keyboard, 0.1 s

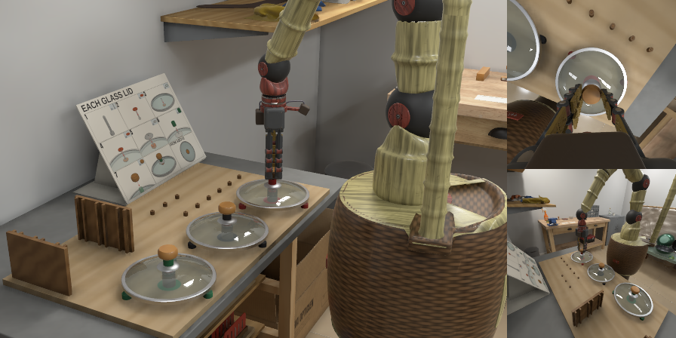R 57 663 1693, 1 100 0, -4 0 100, 40. Base. Camera 772, 0 37 93, 100 -1 0

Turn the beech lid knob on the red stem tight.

> e12 x6
